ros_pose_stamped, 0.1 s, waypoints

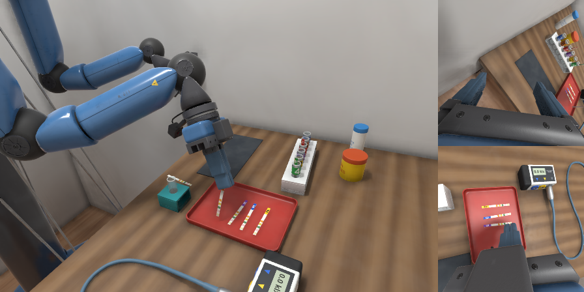R 513 -277 891, 21 -50 -84, -56 -77 31, 0. L 502 114 892, 59 -29 -75, 7 -91 41, 94. Camera 467 -700 1227, 8 85 -51, 99 -13 -7
right_pose: {position: {x: 0.5128, y: -0.2767, z: 0.8908}, orientation: {x: 0.923, y: -0.263, z: 0.177, w: 0.218}}
right_gripper: {position: 0.0005}
left_pose: {position: {x: 0.5025, y: 0.1136, z: 0.8918}, orientation: {x: 0.931, y: 0.096, z: 0.298, w: 0.187}}
left_gripper: {position: 0.0940}

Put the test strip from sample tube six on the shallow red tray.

right_pose: {position: {x: 0.5197, y: -0.2659, z: 0.8757}, orientation: {x: 0.924, y: -0.264, z: 0.179, w: 0.213}}
right_gripper: {position: 0.0002}
left_pose: {position: {x: 0.5026, y: 0.1137, z: 0.8917}, orientation: {x: 0.931, y: 0.096, z: 0.298, w: 0.187}}
